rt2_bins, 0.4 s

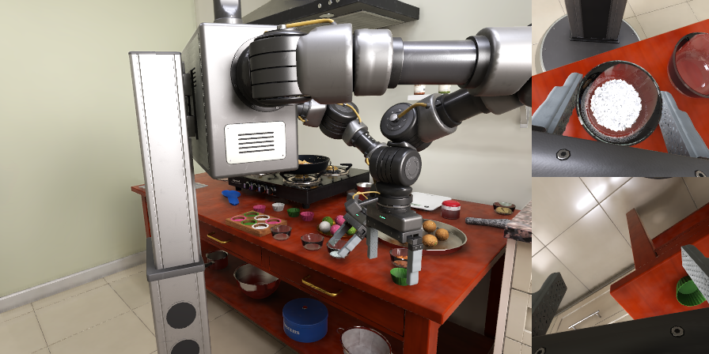R 301 -250 116, 0 0 -100, 0 100 0, 110. L 341 20 36, -69 13 -71, 19 98 0, 70. Base. Camera -141 -766 451, 32 92 -21, 94 -33 -4

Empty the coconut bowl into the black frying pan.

0 128 128 128 128 128 128 0 128 128 158 128 128 128 107 128 128 128
